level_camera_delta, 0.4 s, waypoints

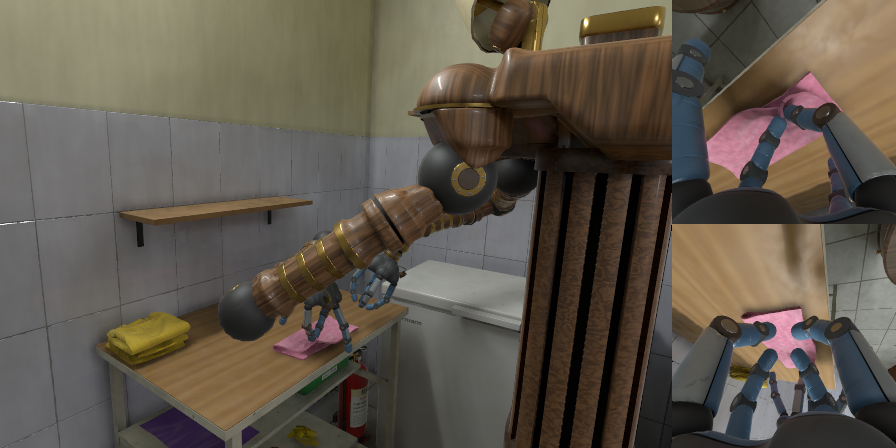R 105 493 1285, -50 86 -8, -9 -14 -99, 34, tips 0 -27 179, 26 0 179, 0 26 179, -27 0 178. L -51 532 1109, -10 99 6, -48 0 -88, 2, tips 0 13 179, 116 0 177, 0 -8 180, -116 0 177. Base. Camera 592, 0 17 98, 100 -3 0

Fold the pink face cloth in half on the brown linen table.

R500500500500501499499t500501499i500500500m500500500r500500500 L490485520501499502498t500491495i500500499m500515491r500500500 B500500500
